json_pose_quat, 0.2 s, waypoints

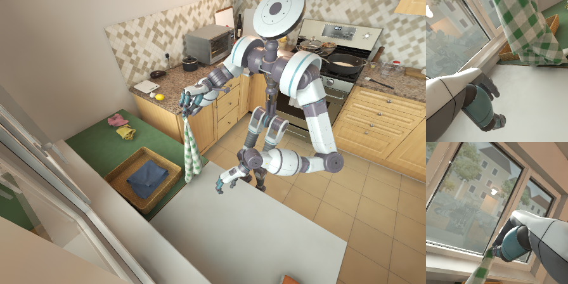R 633 -31 1310, 66 8 -75, 75 -12 65, 0, tips 20 48 154, 26 64 155, 9 56 78. L 583 209 888, 14 0 -99, -94 33 -14, 49, tips 21 -23 153, 30 -93 155, 6 -93 154. Base. Camera 1000 626 1859, -44 -55 -71, -75 66 -4
{"right": {"position": [0.633, -0.031, 1.310], "rotation": [0.208, 0.692, 0.628, 0.290], "gripper": 0.000, "thumb": [0.020, 0.048, 0.154], "index": [0.026, 0.064, 0.155], "middle": [0.009, 0.056, 0.078]}, "left": {"position": [0.583, 0.209, 0.888], "rotation": [0.058, -0.578, 0.813, -0.042], "gripper": 0.049, "thumb": [0.021, -0.023, 0.153], "index": [0.030, -0.093, 0.155], "middle": [0.006, -0.093, 0.154]}, "base": [0.000, 0.000, 0.000]}

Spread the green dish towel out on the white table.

{"right": {"position": [0.642, -0.017, 1.338], "rotation": [0.219, 0.671, 0.646, 0.289], "thumb": [0.024, 0.073, 0.145], "index": [0.029, 0.041, 0.145], "middle": [0.009, 0.055, 0.079]}, "left": {"position": [0.583, 0.209, 0.887], "rotation": [0.057, -0.578, 0.813, -0.042]}}
